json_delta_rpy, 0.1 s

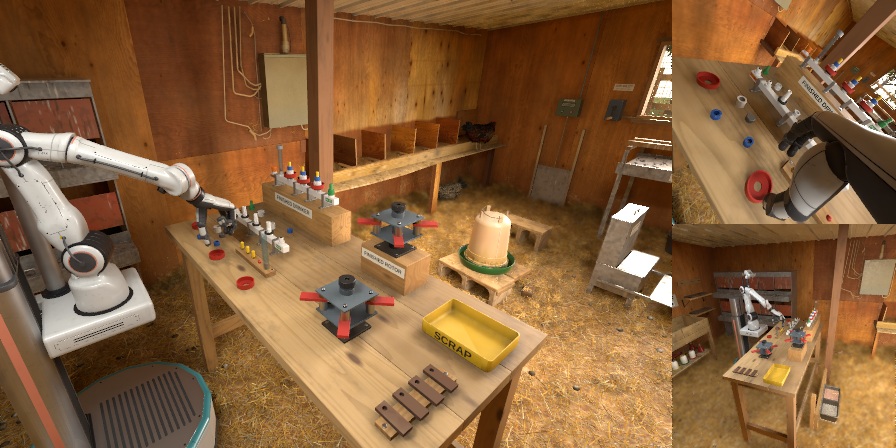R 454 -35 946, 3 -2 -100, 91 40 2, 80, tips 22 15 177, 34 117 178, 9 116 178, -14 57 94, -30 55 85. Base. Camera 76 -1236 1522, 56 72 -41, 79 -61 0

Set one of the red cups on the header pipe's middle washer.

{"arm": {"position": {"x": -5.1, "y": -0.9, "z": -8.6}, "rotation": {"roll": 0.5, "pitch": 0.2, "yaw": 0.7}, "grip": 0.53, "index": {"index_x": 0.0, "index_y": -1.9, "index_z": -0.5}}}
